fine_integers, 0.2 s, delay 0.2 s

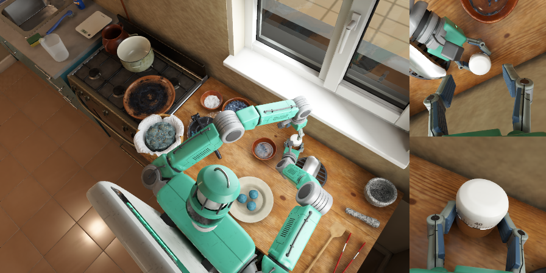R 678 51 21, 83 35 -44, 39 -92 0, 60. L 651 61 171, 0 0 -100, 20 98 0, 72. Base. Camera -53 -284 1556, 25 41 -88, 72 -68 -11
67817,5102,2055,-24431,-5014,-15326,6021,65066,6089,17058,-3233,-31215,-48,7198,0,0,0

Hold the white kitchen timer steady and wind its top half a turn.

64191,4668,2055,-24465,-5058,-15295,5017,65279,5065,10408,-3241,-31251,-44,7198,11,-16,1
